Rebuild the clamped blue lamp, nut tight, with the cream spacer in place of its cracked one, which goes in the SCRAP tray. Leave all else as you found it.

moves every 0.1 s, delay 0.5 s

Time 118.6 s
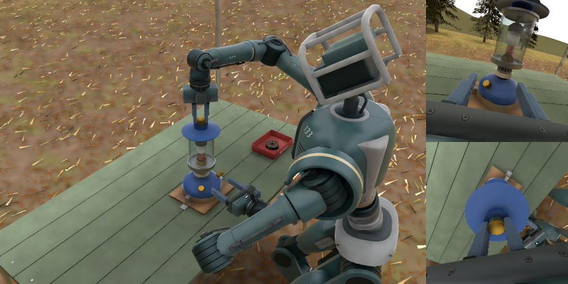C534 R491675537500600500600500504026e552628580 L509720508431500572572500569071e503695413

R501500501500557499500
R501500501500557499500
R502500501500557499500
R502500501499557499500
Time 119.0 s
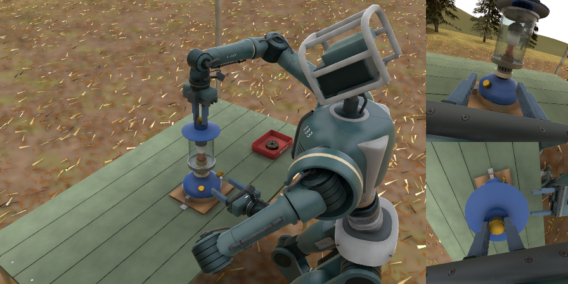C534 R491675537499600500572500431026e553625579 L509720508431500572572500569071e503695413

R502500500499557499500e504488494
R501500500499557499500
R501500500500558499500
R501500500500558499500
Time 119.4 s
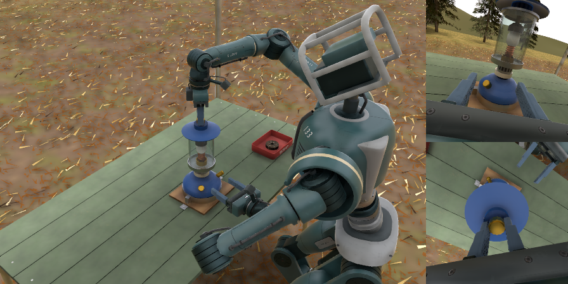C534 R490675537499600500500500400026e554621578 L509720508431500572572500569071e503695413

R501500500500545499500
R501500500500523499500
hold
hold
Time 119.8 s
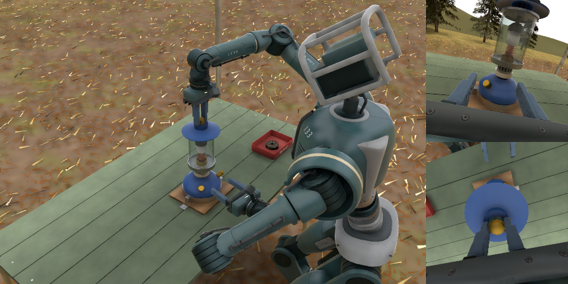C534 R491675537499600500428499431026e556617575 L509720508431500572572500569071e503695413

R501500500500519500500
R501500500500536500500
R501500500500544499500e504489491
R500500501500541499500
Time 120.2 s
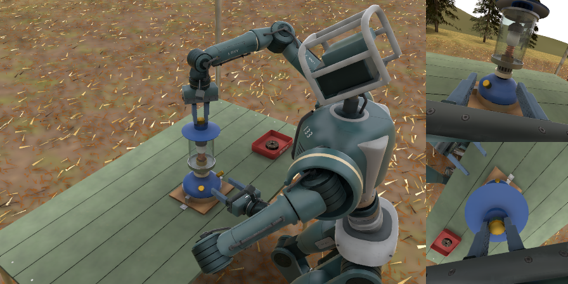C534 R491675537500600500404500473026e557614573 L509720508431500572572500569071e503695413

R500500500500527500500
R500500500500511500500
hold
hold
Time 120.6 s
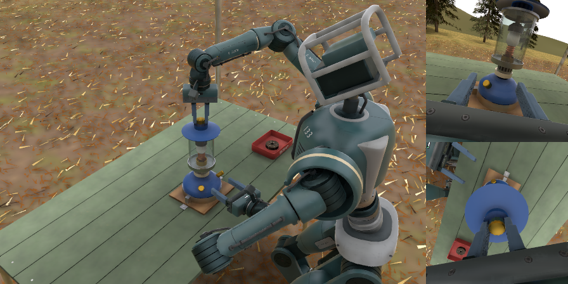C534 R491675537499600500400499504028e557612572 L509720508431500572572500569071e503695413

R500500500500502500523 L500500500500500500540
hold
hold
hold
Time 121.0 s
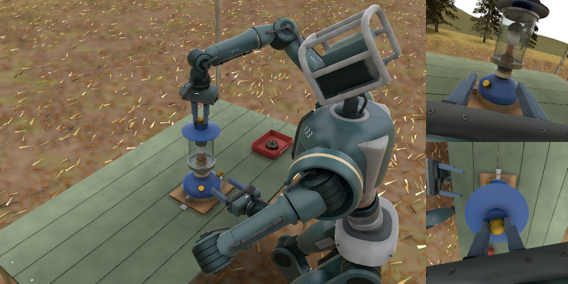C534 R491675537500600500406500534026e558610570 L509720508431500572572500569071e503695413

hold
hold
hold
hold
R500496500
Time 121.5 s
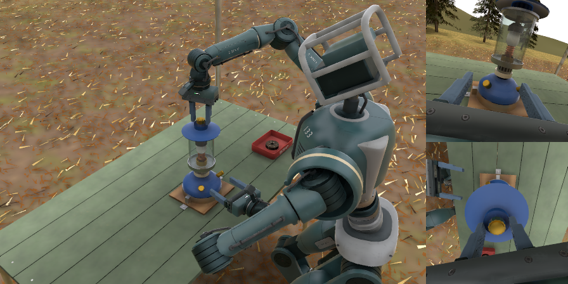C534 R491675537500600500406500535047e558609570 L509720508431500572572500569088e503695413

R501488500
R501478500
R502470502
R507469508500499500540
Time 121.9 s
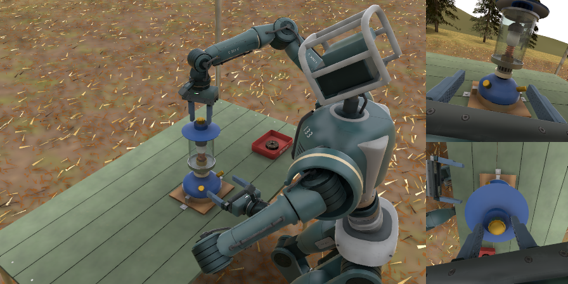C534 R491675537500600500406500535049e558609570 L509720508431500572572500569110e503695413

R516473519500499500540
R525481529500500500540
R530489536500500500540
R528495533500500499540
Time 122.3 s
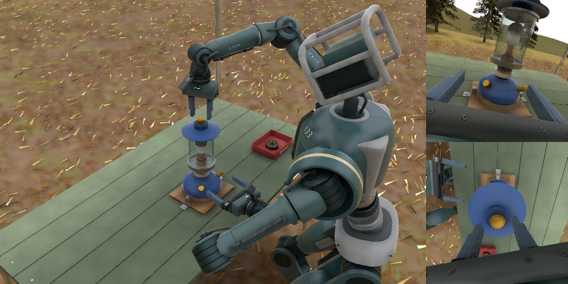C534 R491669537499600500406499535049e559608569 L509720508431500572572500569110e503695413

R521497525500500499534
R512498514
R505499506
hold
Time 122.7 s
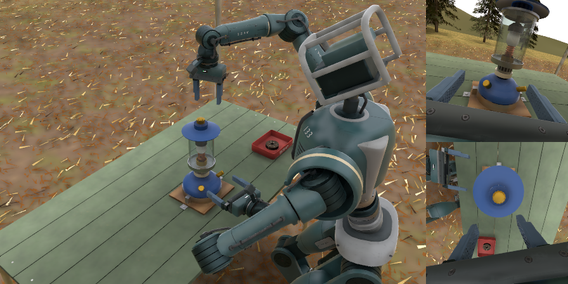C534 R498659546499600500406499535072e567604574 L509720508431500572572500569110e503695413

hold
hold
hold
hold
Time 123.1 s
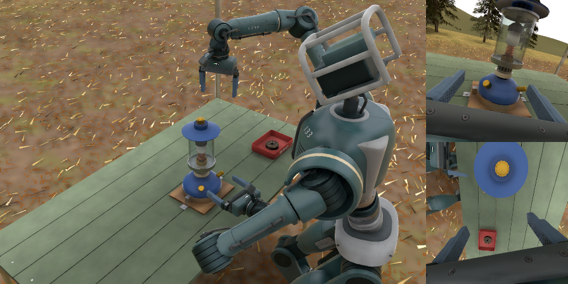C534 R506658556500600500406500535108e576604582 L509720508431500572572500569110e503695413

hold
R499501500
hold
hold
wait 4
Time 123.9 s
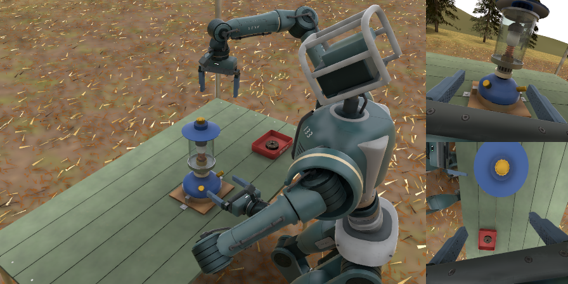C534 R506658556500600500406500535110e576604583 L509720508431500572572500569110e503695413

hold
hold
hold
hold
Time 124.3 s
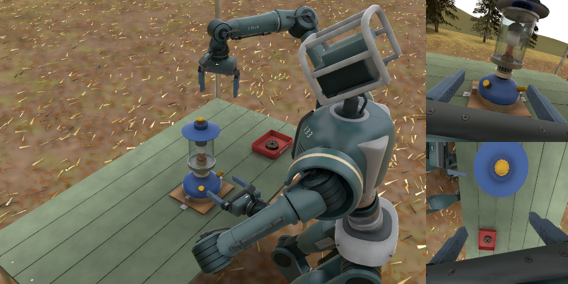C534 R506658556500600500406500535110e576604583 L509720508431500572572500569110e503695413

hold
hold
hold
hold
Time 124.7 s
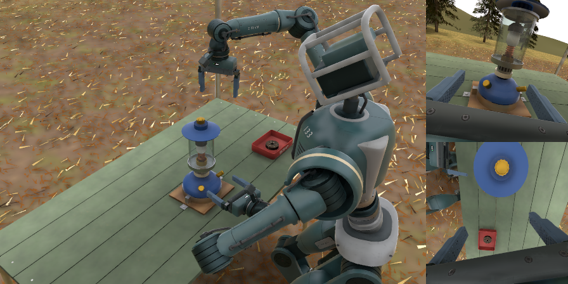C534 R506658556500600500406500535110e576604583 L509720508431500572572500569110e503695413

done
